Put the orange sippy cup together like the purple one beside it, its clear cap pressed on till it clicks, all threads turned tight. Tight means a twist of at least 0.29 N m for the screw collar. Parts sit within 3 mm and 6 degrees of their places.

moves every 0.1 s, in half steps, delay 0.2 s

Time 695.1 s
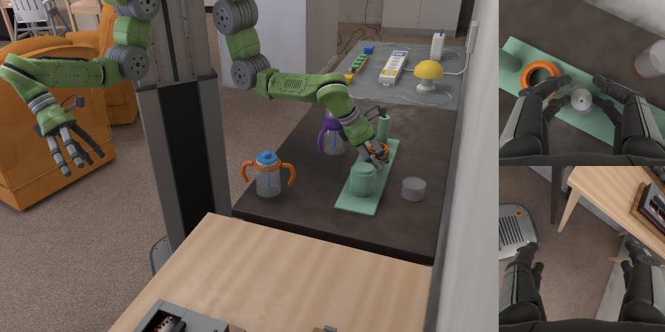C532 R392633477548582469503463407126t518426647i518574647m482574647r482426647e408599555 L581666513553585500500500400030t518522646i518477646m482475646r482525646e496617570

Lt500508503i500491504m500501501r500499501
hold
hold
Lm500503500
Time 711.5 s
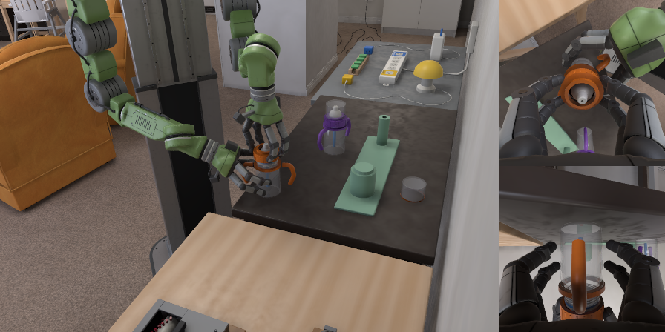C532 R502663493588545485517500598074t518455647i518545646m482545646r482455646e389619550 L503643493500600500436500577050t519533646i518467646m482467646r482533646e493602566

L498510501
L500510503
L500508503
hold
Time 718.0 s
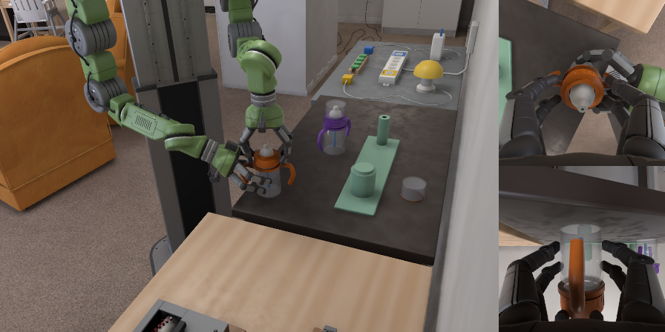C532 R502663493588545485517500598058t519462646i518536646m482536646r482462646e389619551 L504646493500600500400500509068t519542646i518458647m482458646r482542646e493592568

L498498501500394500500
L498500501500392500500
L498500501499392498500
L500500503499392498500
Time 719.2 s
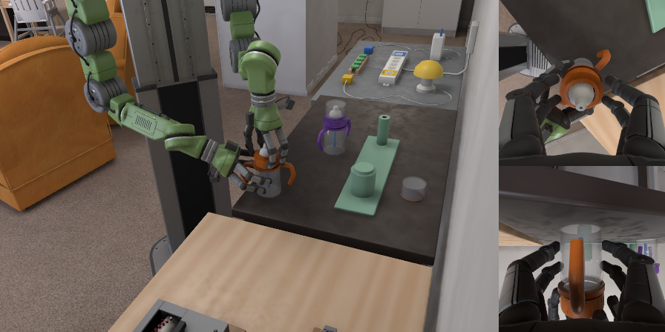C532 R502663493588545485517500598058t519462646i518536646m482536646r482462646e389619551 L503646493500600500560500420068t519542646i518458647m482458646r482542646e493603566

L498498501500392500500e500506497
L500498500500392500500
L498500501500392500500e500502500
L498500501500394500500
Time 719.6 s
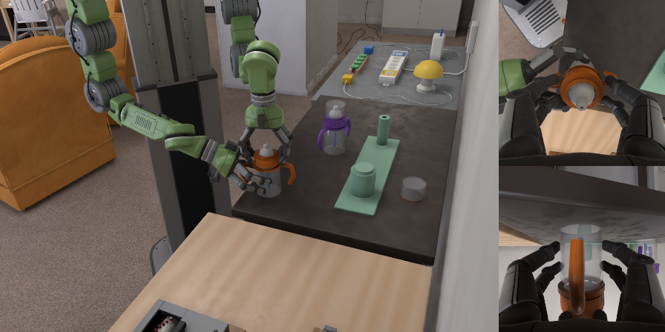C532 R502663493588545485517500598058t519462646i518536646m482536646r482462646e389619550 L503646493500600500599500489068t519542646i518458647m482458646r482542646e493606566

L500498503500394500500e500500503
L500498503500392500500e500498503
Re500500500 L498500501500392500500e500496503
L498500501499394498500
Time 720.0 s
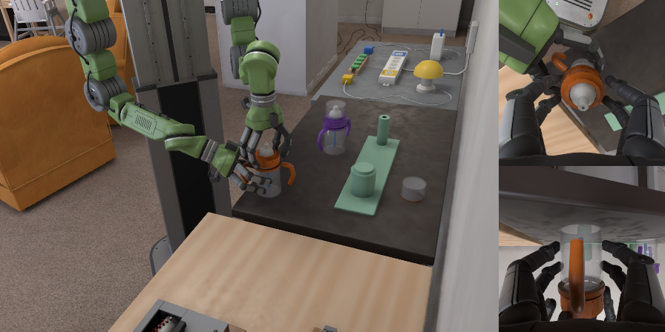C532 R502663493588545485517500598058t519462646i518536646m482536646r482462646e389618550 L503646493500600500577500564068t519542646i518458647m482458646r482542646e493607565

Re500502500 L500498503499412498500e500500503
L498498501498434501500
L498500501498464501500
L501500502500488500500
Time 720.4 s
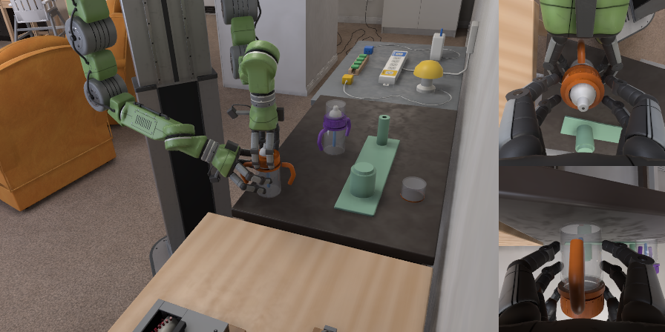C532 R502663493588545485517500598058t519462646i518536646m482536646r482462646e389618550 L503646493501600500512500599068t519542646i518458647m482458646r482542646e493607565

hold
L498498501
Lt500497500i500503500m500503500r500497500
Lt500491500i500508500m500509500r500491500
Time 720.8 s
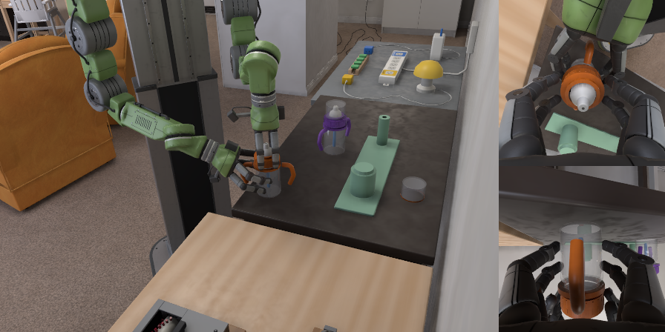C532 R502663493588545485517500598058t519462646i518536646m482536646r482462646e389618550 L503646493500600500496500600068t519542646i518458647m482458646r482542646e493607565

Lt500499500i500502500m500502500r500498500
Lt500495500i500508500m500508500r500492500
Lt500490499i500515498m500515498r500485498
Lt500484497i500522495m500522495r500478495
Lr500479495
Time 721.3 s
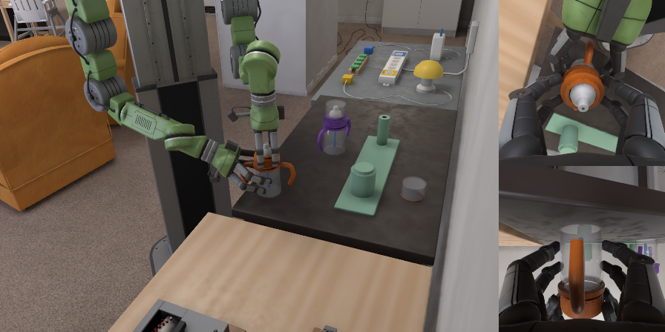C532 R502663493588545485517500598058t519462646i518536646m482536646r482462646e389618550 L503646493500600500496500600058t519537646i518463647m482463646r482537646e493607565

hold
L498498501500502500500m500518496
L498500501500516500500
L498500501500534500500
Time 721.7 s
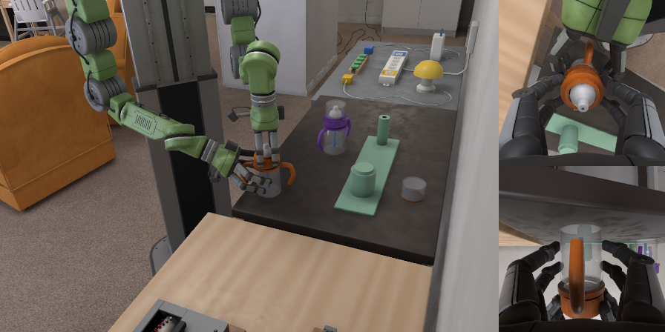C532 R502663493588545485517500598058t519462646i518536646m482536646r482462646e389618550 L503647493500600500496500600049t519533646i518468646m482467646r482534646e493607565

L500500503500564500500
L500500503500592500500
L498500501500604500500
L498500501500606500500
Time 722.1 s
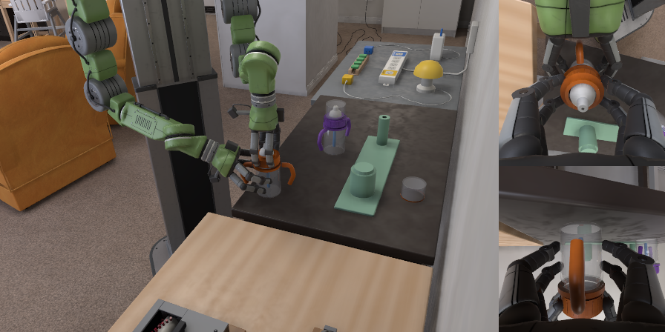C532 R502663493588545485518500598058t519462646i518536646m482536646r482462646e389618550 L503647493500600500532500595049t519533646i518468646m482467646r482534646e493606565

L500500500500606500500
Re500502500 L500500500498606501500e499478508
L498500501498606501500
L498498501499606498500
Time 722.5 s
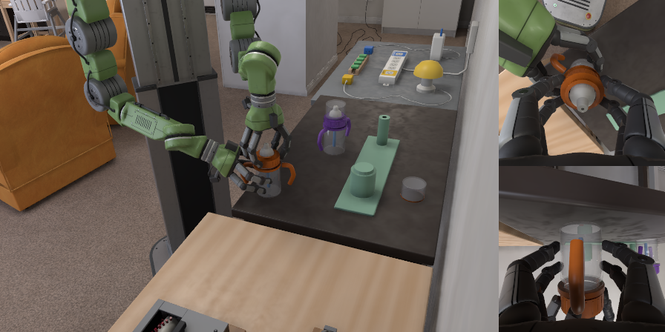C532 R502663493588545484518500598058t519462646i518536646m482536646r482462646e389618550 L503647493500600500590500544049t519533646i518468646m482467646r482534646e493603566

L500498500499608498500
L500498500500608500500
L498498501500606500500
L498498501500606500500
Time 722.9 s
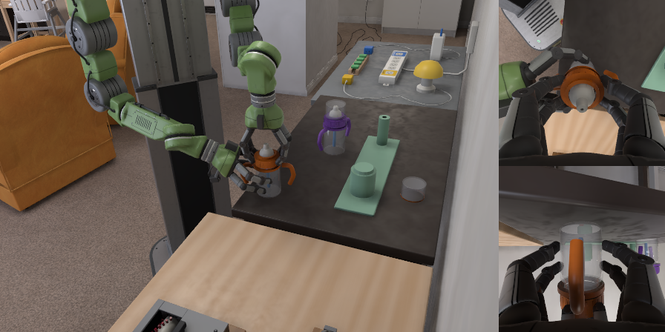C532 R502663493588545484518500598058t519462646i518536646m482536646r482462646e389618550 L503647493500600500594500465049t519533646i518468646m482467646r482534646e493599568

L498498501500606500500
L498498501498606501500
L500498500498606501500
L500498500500606500500
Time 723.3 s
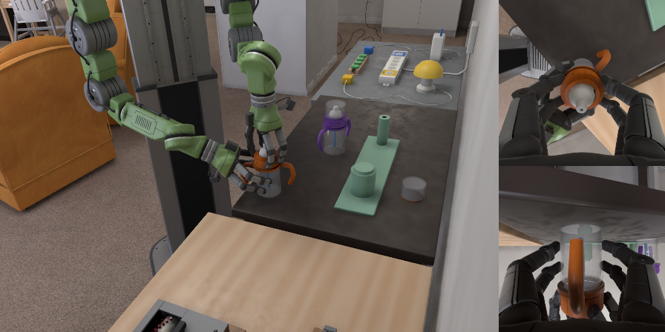C532 R502663493588545485518499598058t519462646i518536646m482536646r482462646e389618550 L503647493500600500541500409049t519533646i518468646m482467646r482533646e493595568

L498498501500606500500
L498498501499606498500
L498498501498608501500e500498503
L498498501498604501500
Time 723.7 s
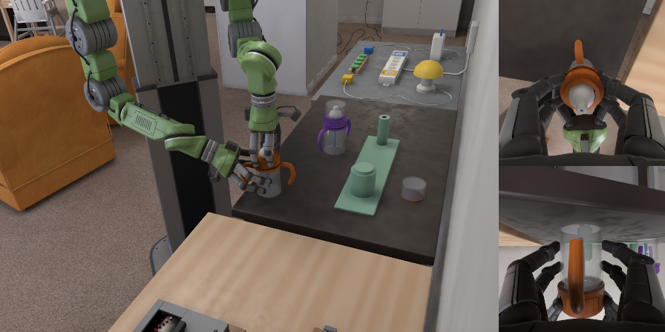C532 R502663493588545485518499598058t519462646i518536646m482536646r482462646e389618550 L503647493500600501463501407049t519533646i518467646m482467646r482533646e493592568

L498498501500584500500e500500500
L498498501500566500500e500506500
L500498500498558501500
L500496500498554501500
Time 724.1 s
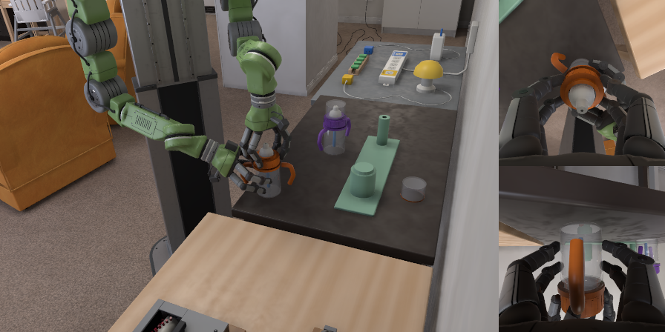C532 R502663493588545484518500598058t519462646i518536646m482536646r482462646e389619551 L503647493501600500412501452049t519533646i518467646m482467646r482533646e492591569

L498496501500546500500
Rt500513499i501481496m501480496 L498498501500534500500
L498498501498520501500
hold
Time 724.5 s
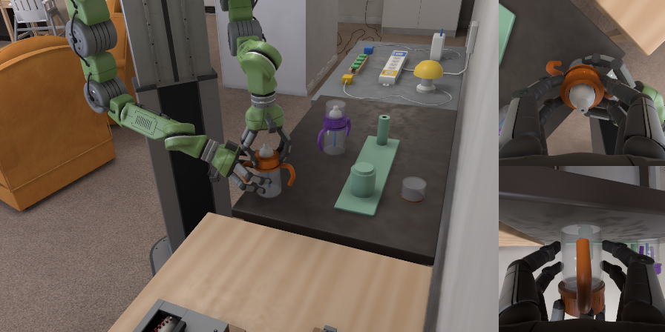C532 R502663493587546483519500598056t519464646i518536646m482537647r482463646e388619551 L504647493501600500401501485049t520533646i518467646m482467646r482533646e493591569

hold
Rt499509499i501485498m501485497r501515498 Lt499492498i501514497m501514497r501485497
Rt500503499i500495499m500495499r500505499 Lt500497499i500505499m500505499r500495499
Rt500499500i500501500m500501500r500499500 Lt500501500i500499500m500499500r500501500
Rt500499500i500501500m500501500r500499500 Lt500501500i500499500m500499500r500501500
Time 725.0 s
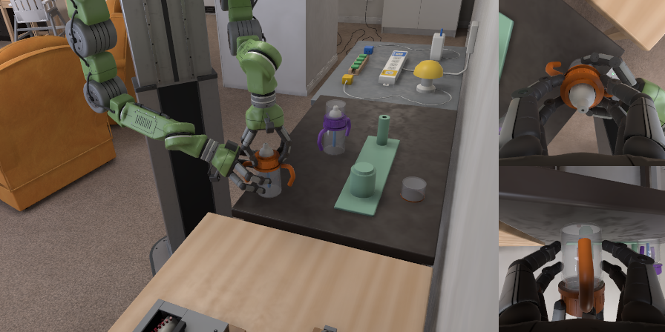C532 R502663493587546483519500598056t519464646i518536646m482537647r482463646e388619551 L504647493500600500401500489050t520533646i518467646m482467646r482533646e492591569

Rt500499500i500502500m500502500r500499500 Lt500502500i500499500m500499500r500502500
Rt500498500i500503500m500503500r500499500 L498498501500502500500t500502500i500499500m500498500r500502500
Rt500495500i500506500m500506500r500496500 Lt499506500i500495500m500495500r500506500
Rt500488500i500511500m500510500r500489501 Lt499507500i500492500m500492500r500506500
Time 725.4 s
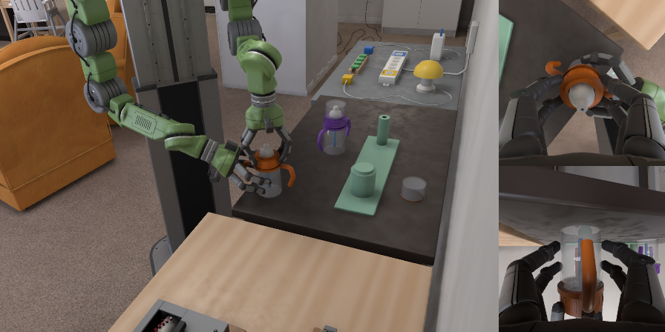C532 R502664493588545484518500598060t519461646i518537647m482538647r482460646e388619551 L503647493500600500400500490054t520535646i518465646m482465646r482535646e492591569

Rt500491500r500491500 Li500494500
Rr500495500 Li500497500m500497500
hold
Rr500501500
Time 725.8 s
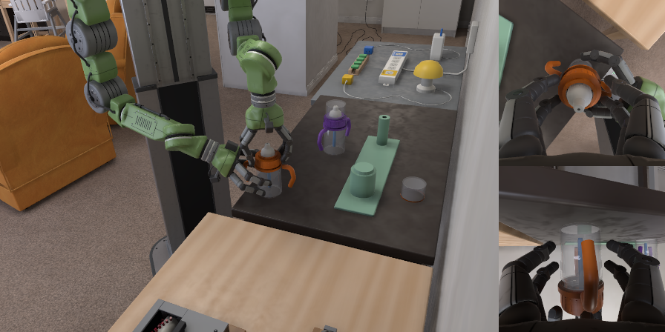C532 R502663493588545485517500598079t519451646i518547647m482547647r482451647e389620551 L503647493500600500400500491067t519541646i518458646m482458646r482541646e492591569

hold
Lt499500501
Lm500500501
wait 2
R490494503e500498500 L498476501i500501501r500499501e500502497
R478488505e486490515 L500456497t500496499i500507500m500507499r500493500e501500489
R467480507 L512450471t500498500i500502500m500502500r500498500e507496459
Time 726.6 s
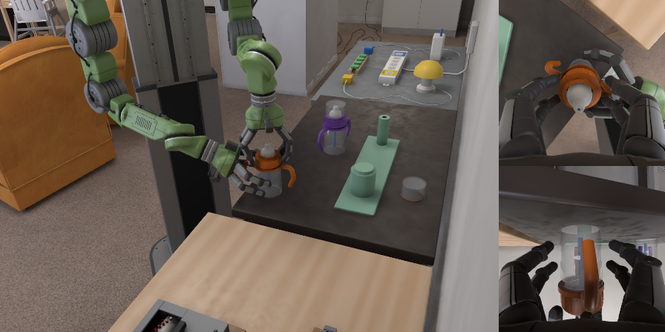C532 R502663493588545485517500598082t519451646i518549646m482548647r482451646e389620551 L503646493500600500400500491068t518542647i518458646m482457647r482541646e492591569

R458478509 L528454444500498500500t500498500i500503500m500503500r500497500e512490431
R453476506 L552464432500496500500t500492499i500511499m500511499r500489499
R451474508 L570474435500496500500t500498500i500504500m500504500r500497500
R449472512 L588484449500496500500i500498500m500499500r500502500
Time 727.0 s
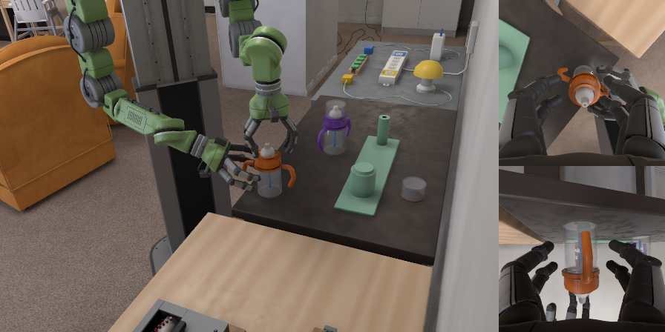C532 R494659495588545485517500598082t519451646i518549646m482548647r482451646e385617555 L508636484500600500401500490062t518539647i518462646m482461647r482537647e494590561

R446468514 L598490464499496498500
R447466519 L602498478499496498500
R451464523 L605504487499494498500r500502500
R458462525 L605510494499494498500
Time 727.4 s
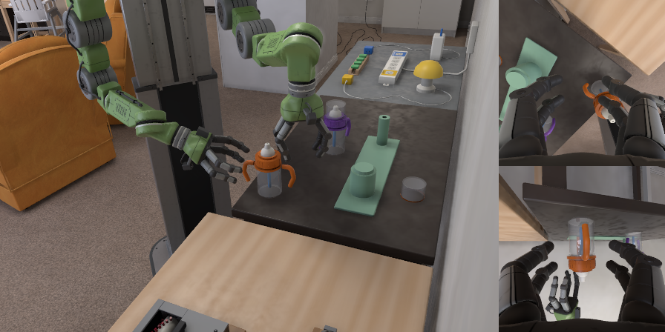C532 R483653497588546485518500598082t519451646i518549646m482548647r482451646e380614564 L527633474500600500401500487059t518537647i518463646m482463647r482536646e501585546

R468464527 L605512500499494498500
R478470524 L605516505499494498500
R486476520 L604520508499494498500
R490484513 L603524512499494498500
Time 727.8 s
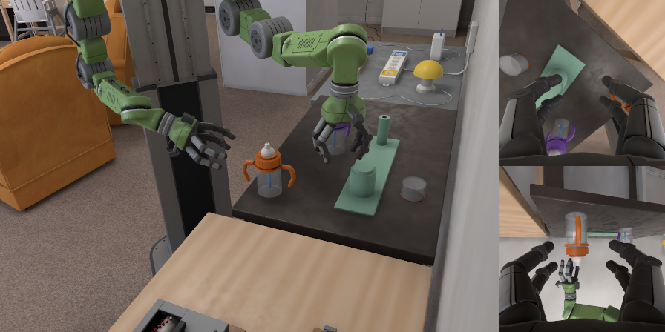C532 R475645502588546484518500598082t519451646i518549646m482548647r482451646e376610574 L550635472499600501402499483059t518537647i518462646m482462646r482538646e511583539

L602526515497494497500
R497498503 L601530519497494497500
L598536522499494498500
L595542522
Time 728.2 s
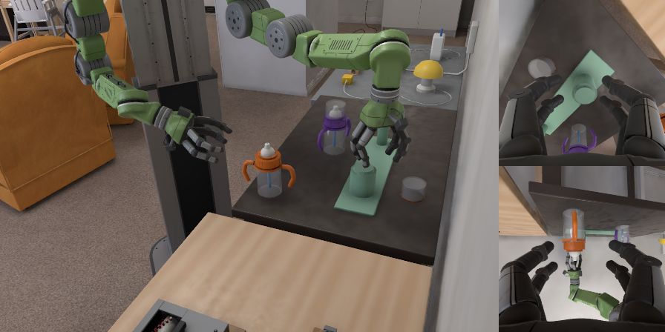C532 R473642504588545485518500598082t519451646i518549646m482548647r482451646e374608577 L572641474499600500402499478060t518537647i518462646m482462646r482538646e523582534

L586546521499496498500
L565548518
R498498501 L542546512
L519532507
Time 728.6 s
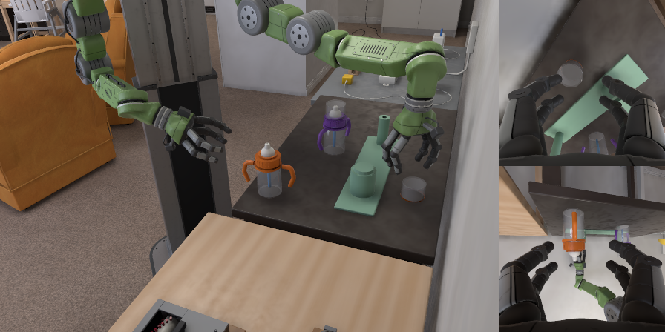C532 R473643504588545485517500598082t519451646i518549646m482548647r482451646e374608577 L592650478499600500403499475060t518537647i518462646m482462646r482538646e536579531

L503514503
hold
hold
hold
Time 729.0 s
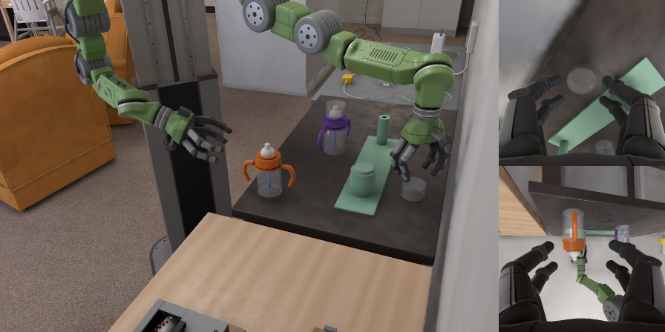C532 R473642504588545485517500598082t519451646i518549646m482548647r482451646e374608577 L596656479499600500403499475060t518537647i518462646m482462646r482538646e540579530

hold
L498512501
L498526501
L498532501
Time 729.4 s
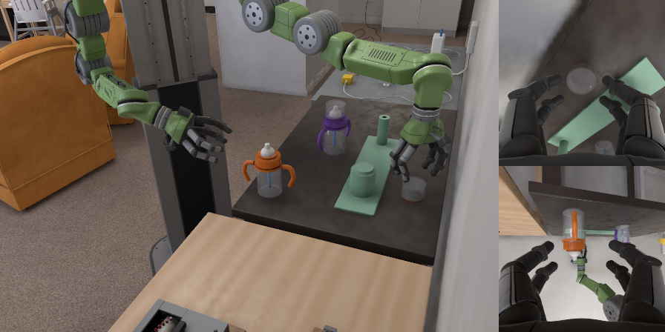C532 R473642504588545485517500598082t519451646i518549646m482548647r482451646e374608577 L596656479500600500403500475060t518537647i518462646m482462646r482538646e540580530

L497532503
L497528503
L497524503
L498518501
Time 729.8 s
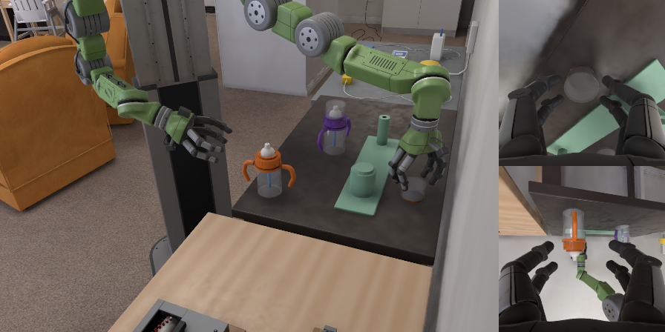C532 R473642504588545485517500598082t519451646i518549646m482548647r482451646e374608577 L596663479500600500403500475060t518537647i518462646m482462646r482538646e541581530

L498510501
L498504501
hold
hold
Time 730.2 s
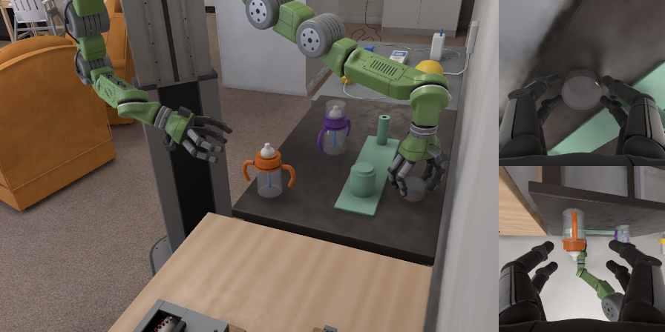C532 R473642504588545485517500598082t519451646i518549646m482548647r482451646e374608577 L596667480500600500403500475060t518537647i518462646m482462646r482538646e542581529

hold
Lt500494500i500506500m500506500r500495500
Lt500489500i500511500m500511500r500489500
Lt500497500i500505500m500504500r500495500
Lt500492498i500512498m500511498r500488498
Lt500488497i500517496m500518496r500483496
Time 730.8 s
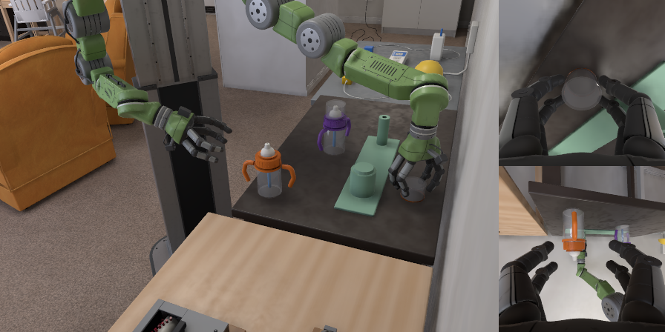C532 R473642504588545485517500598082t519451646i518549646m482548647r482451646e374608577 L596667479500600500403500475046t518530647i518468647m482469647r482531647e542581529

Lt500485496i500519495m500520495r500481495
hold
Lm500517495
Lt500488497
Lt500489497
hold
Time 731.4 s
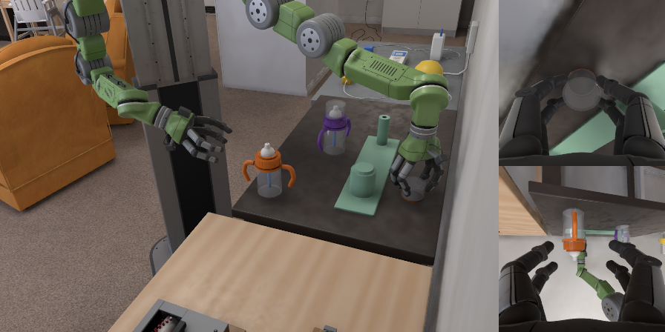C532 R473642504588545485517500598082t519451646i518549646m482548647r482451646e374608577 L596667479500600500403500475040t518528646i518472646m482472646r482527646e542581529

L497486503
L495464507
L483442514497500500500
L461424523494500500500
L440416525493500498500
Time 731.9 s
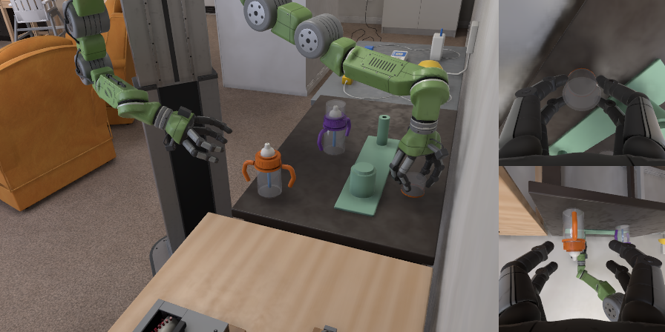C532 R473642504588545485517500598082t519451646i518549646m482548647r482451646e374608577 L596662480500600499403500475039t519528646i518473646m482473646r482527646e540582530

L425420520496500498500
L413430512499500498500
L405440502
L401450498500500500500
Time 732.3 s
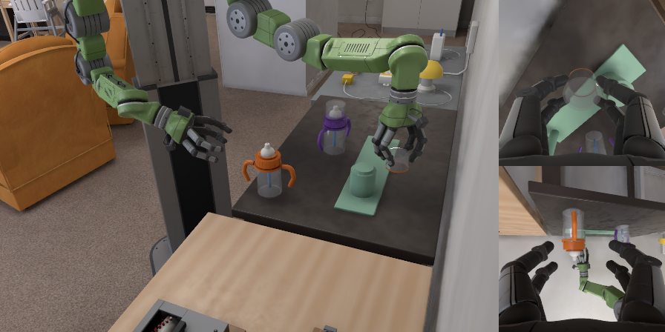C532 R473642505588545485517500598082t519451646i518549646m482548647r482451646e374608577 L583645484502600494403500475039t519527646i518473646m482473646r482527646e528586540

L400456494502500499500
Re500502500 L396462492e447488519
L393466492504500502500
L393472494506498500500
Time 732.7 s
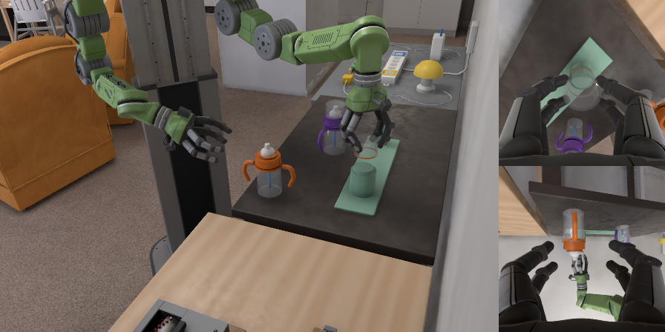C532 R473642504588545485517500598082t519451646i518549646m482548647r482451646e374608577 L562635483504600494403502475039t519527646i518473646m482473646r482527646e514587546

L391474496
L389478500504500502500
L389482505505500503500
L391486514505500503500e469502522
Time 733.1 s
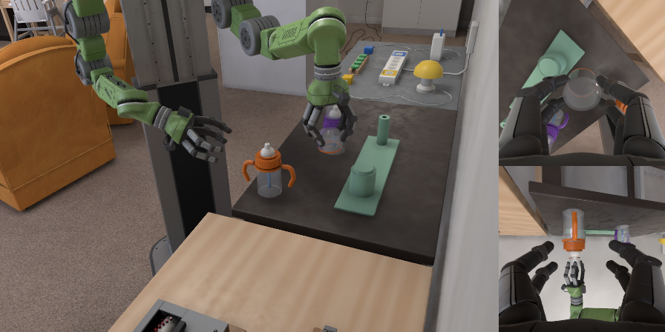C532 R473642504588545485517500598082t519451646i518549646m482548647r482451646e374608577 L539628482505600496403504474039t519527646i518473646m482473646r482527646e504585551

L393488523505500503500e471506528
Re500500500 L398496535504500505500e473512539
L406508547502500506500
L430530544502500506500
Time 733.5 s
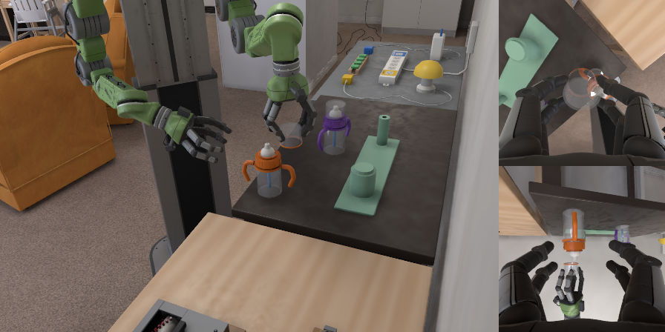C532 R473642504588545485517500598082t519451646i518549646m482548647r482451646e374609577 L516625486503600499403503474039t519527646i518473646m482473646r482527646e497585557

L467552526501500504500
L491552508
L500530500
hold
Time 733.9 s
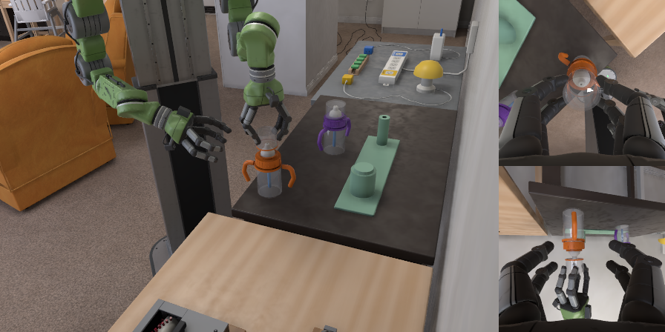C532 R473642505588545485517500598082t519451646i518549646m482548647r482451646e374608577 L504633493501600500403501474039t519528646i518473646m482473646r482527646e493590566

Le500494503
hold
hold
hold
